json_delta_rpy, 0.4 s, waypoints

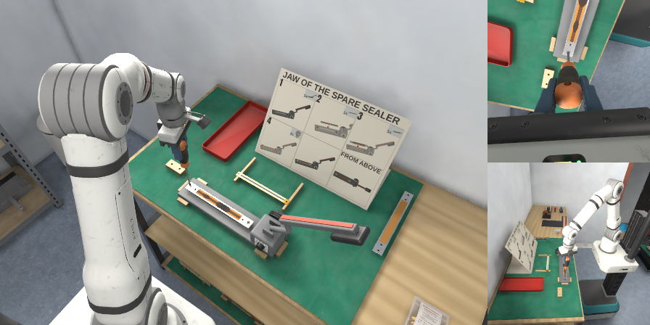R 468 238 218, -1 2 -100, -95 -30 1, 31. Base. Camera 31 -288 978, 51 36 -78, 55 -84 -3

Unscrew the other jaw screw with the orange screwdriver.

{"arm": {"position": {"x": -0.3, "y": 0.1, "z": -3.2}, "rotation": {"roll": 0.3, "pitch": 0.3, "yaw": 54.6}, "grip": 0.20}}
